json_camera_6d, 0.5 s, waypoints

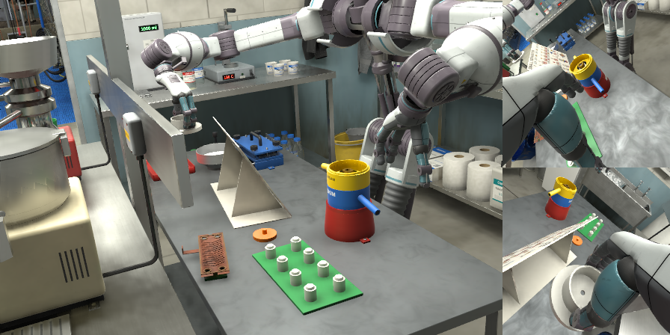R -231 -162 1767, 9 94 34, 52 25 -82, 77, tips 21 6 153, 30 104 154, 6 104 154. L 337 4 1124, 9 94 34, 24 31 -92, 119, tips 21 22 147, 30 -137 149, 5 -138 150. Base. Camera 716, -9 -94 -34
{"right": {"position": [-0.231, -0.162, 1.767], "rotation": [0.850, -0.244, 0.466, 0.520, 0.246, -0.818], "gripper": 0.077, "thumb": [0.021, 0.006, 0.153], "index": [0.030, 0.104, 0.154], "middle": [0.006, 0.104, 0.154]}, "left": {"position": [0.337, 0.004, 1.124], "rotation": [0.968, -0.158, 0.197, 0.238, 0.308, -0.921], "gripper": 0.119, "thumb": [0.021, 0.022, 0.147], "index": [0.030, -0.137, 0.149], "middle": [0.005, -0.138, 0.150]}, "base": [0.000, 0.000, 0.000]}

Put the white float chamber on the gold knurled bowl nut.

{"right": {"position": [-0.134, -0.177, 1.690], "rotation": [0.849, -0.250, 0.466, 0.520, 0.240, -0.819], "gripper": 0.063, "thumb": [0.023, 0.024, 0.153], "index": [0.030, 0.092, 0.154], "middle": [0.006, 0.099, 0.153]}, "left": {"position": [0.337, 0.004, 1.124], "rotation": [0.968, -0.158, 0.197, 0.238, 0.308, -0.921], "gripper": 0.119, "thumb": [0.021, 0.022, 0.148], "index": [0.030, -0.137, 0.149], "middle": [0.006, -0.138, 0.150]}, "base": [0.000, 0.000, 0.000]}
